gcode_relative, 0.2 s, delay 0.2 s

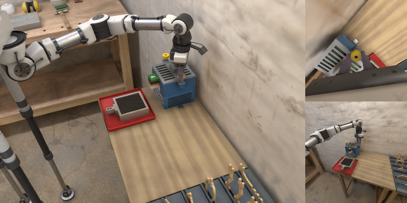R 866 -37 181, -1 0 -100, -34 -94 0, 30. Base. Camera 653 -978 865, 7 76 -65, 99 -14 -6

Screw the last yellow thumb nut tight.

G91 G1 X0.0 Y0.0 Z0.0 A0.0 B0.1 C12.5 S44.7
